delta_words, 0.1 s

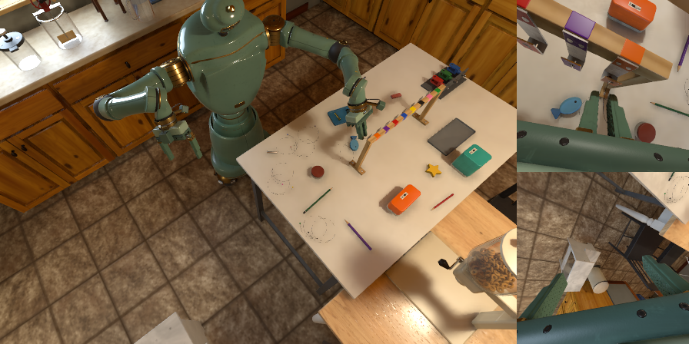R -307 843 521, 23 88 -43, 93 -33 -17, 110. L 357 985 677, 28 88 -39, -68 -10 -73, 13. Base. Camera 1153, -5 88 47, 100 6 0

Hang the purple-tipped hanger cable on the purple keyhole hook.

R right 0 L left 20 up 7 away 26 ccw 2 tipleft 1 B500500500
